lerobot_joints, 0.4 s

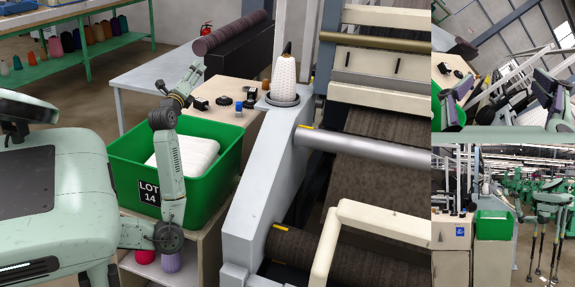R joints 106 71 -26 114 -129 59 -39, 475 -526 1262, 76 -61 22, -49 -32 81, 108. Torso joints 549. Camera -788 -176 1730, 82 -28 -49, -32 -95 0
{"j1.pos": 106.4, "j2.pos": 70.8, "j3.pos": -25.9, "j4.pos": 114.0, "j5.pos": -128.5, "j6.pos": 58.9, "j7.pos": -38.6, "grip.pos": 90, "t1.pos": 549.4}

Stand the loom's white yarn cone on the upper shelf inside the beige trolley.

{"j1.pos": 104.8, "j2.pos": 71.5, "j3.pos": -19.5, "j4.pos": 105.0, "j5.pos": -134.3, "j6.pos": 62.0, "j7.pos": -24.1, "grip.pos": 90, "t1.pos": 549.4}
